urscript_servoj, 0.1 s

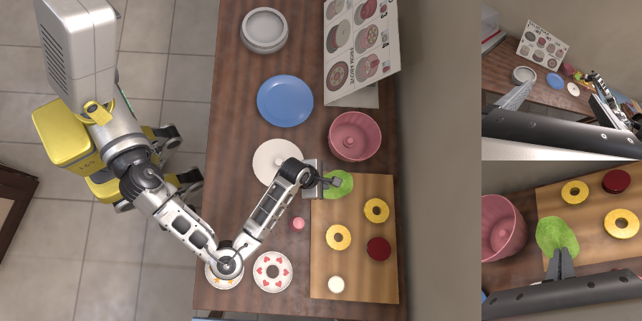R joints 48 70 -38 103 -129 84 56, 506 -456 83, 48 -30 -82, -53 -85 0, 3. L joints 46 85 20 112 -50 83 21, 306 292 435, 61 -70 -37, -60 -71 36, 110. Torso joints 362. Base. Camera 197 -490 1109, 12 22 -97, 87 -49 -1
servoj([0.8323, 1.2221, -0.6687, 1.8008, -2.2579, 1.4672, 0.9704]) # right
rq_move(249) # right
servoj([0.8089, 1.4866, 0.3520, 1.9540, -0.8689, 1.4423, 0.3581]) # left
rq_move(0) # left
set_torso([0.362])
set_base([0.000, 0.000, 0.0000])

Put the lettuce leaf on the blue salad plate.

servoj([0.8292, 1.2283, -0.6668, 1.8239, -2.2516, 1.4712, 0.9749]) # right
rq_move(246) # right
servoj([0.8089, 1.4848, 0.3534, 1.9542, -0.8700, 1.4439, 0.3591]) # left
set_base([0.000, 0.000, 0.0002])
